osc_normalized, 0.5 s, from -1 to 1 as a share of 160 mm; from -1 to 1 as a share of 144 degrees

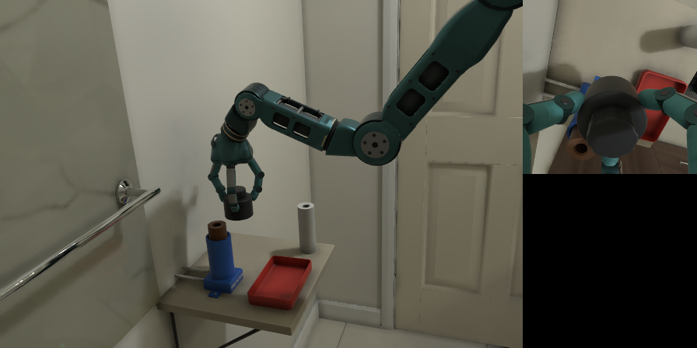R 604 4 183, 0 0 -100, -98 19 0, 60, tips 0 -36 152, 34 20 152, -34 19 152. Base. Camera 124 935 618, 38 -86 -34, -92 -38 -8

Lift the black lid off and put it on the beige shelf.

[-0.051, -0.244, -0.643, -0.001, -0.001, -0.044, 0.39, 0.000, -0.013, 0.006, 0.006, 0.006, 0.006, -0.001, 0.000, 0.006, 0.000, 0.000, 0.000]
